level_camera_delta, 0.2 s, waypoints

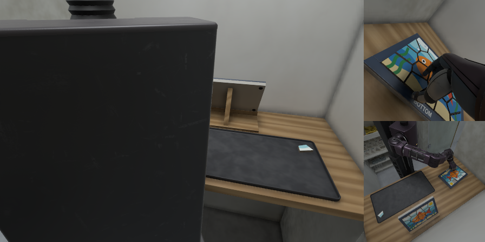R -353 445 778, 1 100 2, 1 -2 100, 26, tips 13 12 105, 12 66 106, 5 36 62, -8 33 55, -18 33 50. Base. Camera 1307, 0 50 87, 100 0 0

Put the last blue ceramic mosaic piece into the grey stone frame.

R536483502500498500501t500500500i500500500m499500500r500500500l500500500 B500500500
